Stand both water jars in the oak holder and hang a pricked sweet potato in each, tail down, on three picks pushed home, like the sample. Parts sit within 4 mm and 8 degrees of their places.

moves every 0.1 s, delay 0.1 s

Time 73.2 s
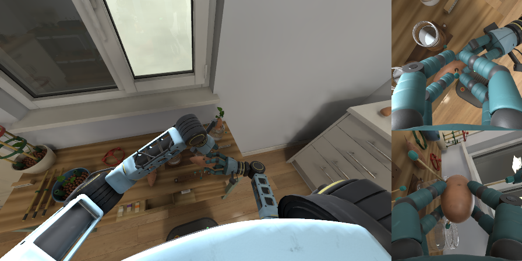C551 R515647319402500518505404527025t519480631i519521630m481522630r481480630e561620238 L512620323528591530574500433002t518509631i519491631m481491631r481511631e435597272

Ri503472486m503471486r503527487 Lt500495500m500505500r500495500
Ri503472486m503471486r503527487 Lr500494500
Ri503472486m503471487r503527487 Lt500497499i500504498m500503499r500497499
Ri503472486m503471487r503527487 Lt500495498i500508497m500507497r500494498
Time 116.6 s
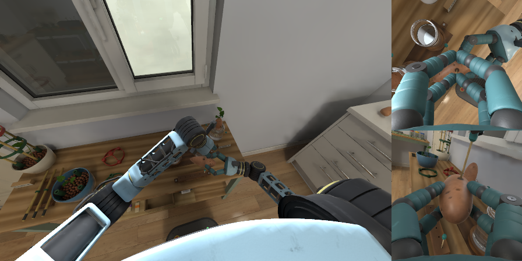C551 R516648320402504521520474595026t518478630i519521630m481520630r481480630e591611243 L512623324528592529574499433000t519506631i519493631m481494630r481504630e440603266

Rt499527488i505463479m505464479r505537478 L499507498t500498499i500504498m500502499
Ri505463479m505464479r505537478 L499506498m500501499r500499499
Rt500527488m500463479 L499503498r500500499
L500500499m500500499
L500497499t500501499i500501499m500496501r500505501
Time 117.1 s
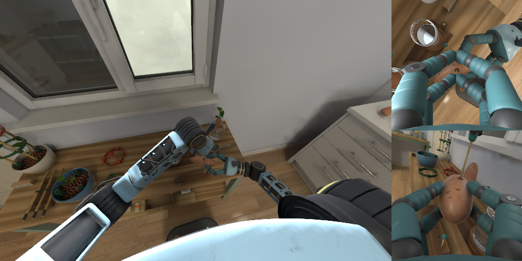C551 R515648320402503521519474594026t519478630i519520630m481520630r481480630e591611244 L512623323528592529574499433000t519506631i519493631m481494629r481505629e440603267

L500496499t500507500i500495500m500489502r500512502
Lt500510500i500491500m500485502r500517502
Rt499525489i500466481m500467482r500535481 Lm500488502r500513502
Rt499519493i500473488m500474488r500527488 L499501499m500494501r500506501
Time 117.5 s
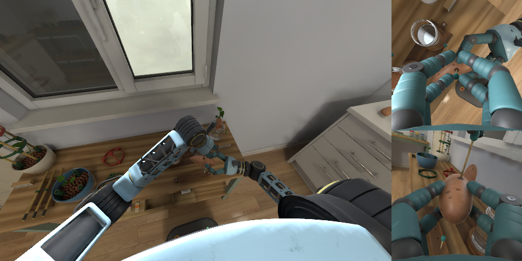C551 R515647320402503521520474594026t519478630i519520630m481519630r481480630e591611243 L512622324528592529574499433009t519513631i519488631m481483630r481517630e440603267

L499504498t500496500i500504500m500500501r500500501
L499506498t500496500i500504500m500502500
Ri500472487 L499505498t500496500i500504500m500503500r500497500
L499503499t500496500i500504500m500504500r500496500
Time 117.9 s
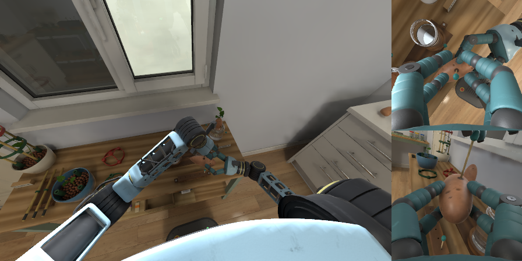C551 R515647320402503521520474594026t519478630i519521630m481520630r481480630e591611243 L512624323528591529574499433008t519512631i519488631m481481631r481519631e440604266

Lt500496500i500504500m500504500r500496500
Lt500496500i500505500m500504500r500496500
Lt500496500i500505500m500504500r500495500
L500497499t500496500m500505500r500495500
